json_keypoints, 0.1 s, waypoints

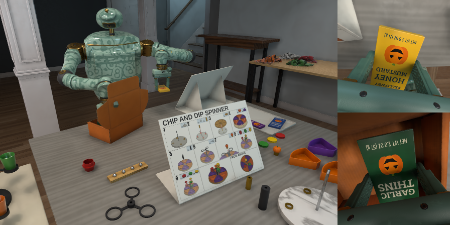R 592 -122 68, 0 1 -100, 57 -82 -1, 74. L 406 242 173, 0 -1 -100, 1 -100 1, 64. Base. Camera 1790 -224 617, -86 32 -39, 35 94 -1
{"right": {"points": [592.2, -122.6, 187.7, 565.1, -82.9, 68.1, 618.6, -160.1, 67.3]}, "left": {"points": [405.2, 242.5, 293.1, 405.8, 199.7, 173.3, 405.3, 284.1, 172.9]}, "base": [0.0, 0.0, 0.000]}

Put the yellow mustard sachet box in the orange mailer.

{"right": {"points": [591.6, -121.9, 144.5, 567.7, -85.6, 24.7, 616.3, -155.8, 24.2]}, "left": {"points": [405.3, 242.1, 293.1, 405.9, 204.0, 173.3, 405.5, 278.9, 172.9]}, "base": [-0.4, 0.5, -0.001]}
